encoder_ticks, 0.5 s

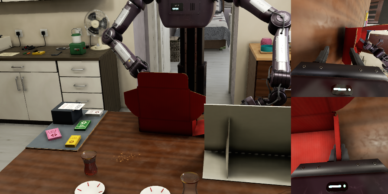R joints 24 37 -71 90 -9 -51 80, 470 -125 26, 51 2 -86, 4 -100 0, 9. L joints 38 54 -82 56 -30 52 102, 446 283 57, 18 -84 -52, 2 -52 85, 60. Torso joints 850. Base. Camera 1732 338 658, -88 -31 -35, -32 95 -5
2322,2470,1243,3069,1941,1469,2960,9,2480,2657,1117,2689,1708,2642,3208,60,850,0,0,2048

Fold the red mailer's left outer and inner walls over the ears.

2327,2472,1212,3060,1994,1485,2942,5,2456,2600,1131,2721,1760,2579,3254,60,851,0,0,2048
